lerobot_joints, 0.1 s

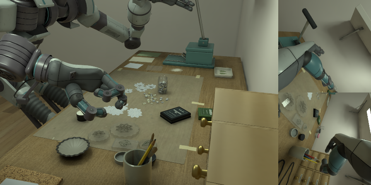R joints 108 104 -81 110 -48 13 64, 681 -650 190, 82 -38 -42, 43 90 3, 16, tips 24 33 134, 25 84 136, 9 54 92. L joints 71 49 -8 141 41 -82 130, 683 209 365, 62 -76 -19, -71 -65 26, 119, tips 21 13 152, 30 -130 154, 6 -130 154. Torso joints 282. Camera 885 -1115 451, -27 88 -39, 96 30 0
{"right_j1.pos": 108.3, "right_j2.pos": 104.5, "right_j3.pos": -80.9, "right_j4.pos": 110.1, "right_j5.pos": -48.1, "right_j6.pos": 12.5, "right_j7.pos": 64.4, "right_grip.pos": 13, "right_thumb_x.pos": 24.0, "right_thumb_y.pos": 33.0, "right_thumb_z.pos": 133.7, "right_index_x.pos": 25.4, "right_index_y.pos": 83.7, "right_index_z.pos": 135.7, "right_middle_x.pos": 8.8, "right_middle_y.pos": 54.3, "right_middle_z.pos": 92.5, "left_j1.pos": 70.9, "left_j2.pos": 48.8, "left_j3.pos": -7.7, "left_j4.pos": 141.0, "left_j5.pos": 40.7, "left_j6.pos": -81.7, "left_j7.pos": 130.4, "left_grip.pos": 100, "left_thumb_x.pos": 21.4, "left_thumb_y.pos": 13.5, "left_thumb_z.pos": 151.9, "left_index_x.pos": 29.9, "left_index_y.pos": -129.6, "left_index_z.pos": 153.6, "left_middle_x.pos": 5.8, "left_middle_y.pos": -130.1, "left_middle_z.pos": 154.5, "t1.pos": 282.0}

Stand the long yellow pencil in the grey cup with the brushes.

{"right_j1.pos": 106.0, "right_j2.pos": 108.6, "right_j3.pos": -76.4, "right_j4.pos": 114.5, "right_j5.pos": -51.2, "right_j6.pos": 13.6, "right_j7.pos": 70.0, "right_grip.pos": 13, "right_thumb_x.pos": 24.1, "right_thumb_y.pos": 33.1, "right_thumb_z.pos": 133.7, "right_index_x.pos": 25.1, "right_index_y.pos": 83.8, "right_index_z.pos": 135.6, "right_middle_x.pos": 8.8, "right_middle_y.pos": 54.4, "right_middle_z.pos": 92.2, "left_j1.pos": 71.0, "left_j2.pos": 48.7, "left_j3.pos": -7.8, "left_j4.pos": 141.0, "left_j5.pos": 40.6, "left_j6.pos": -81.7, "left_j7.pos": 130.4, "left_grip.pos": 100, "left_thumb_x.pos": 21.3, "left_thumb_y.pos": 13.5, "left_thumb_z.pos": 151.9, "left_index_x.pos": 29.9, "left_index_y.pos": -129.5, "left_index_z.pos": 153.6, "left_middle_x.pos": 5.8, "left_middle_y.pos": -130.1, "left_middle_z.pos": 154.5, "t1.pos": 282.2}
